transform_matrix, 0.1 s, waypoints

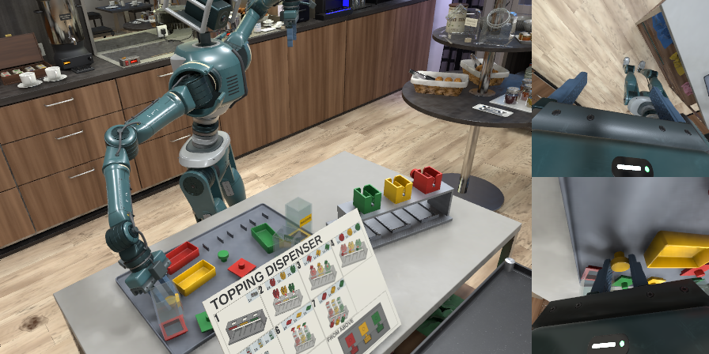R 112 -779 28, 46 -9 -88, 19 98 0, 29. L 300 291 430, 0 0 -100, 0 -100 0, 110. Base. Camera 538 -1492 831, -18 85 -50, 98 18 -6
right matrix: -0.868 0.188 0.460 0.112 0.165 0.982 -0.091 -0.779 -0.468 -0.003 -0.883 0.028; gripper: 0.029
left matrix: 1.000 0.001 0.000 0.300 0.001 -1.000 0.000 0.291 0.000 0.000 -1.000 0.430; gripper: 0.110
base: 0.000 0.000 0.000

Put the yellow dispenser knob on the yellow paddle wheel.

right matrix: -0.870 0.179 0.459 0.114 0.161 0.984 -0.079 -0.777 -0.465 0.005 -0.885 0.045; gripper: 0.000
left matrix: 1.000 0.001 0.000 0.301 0.001 -1.000 0.000 0.291 0.000 0.000 -1.000 0.429
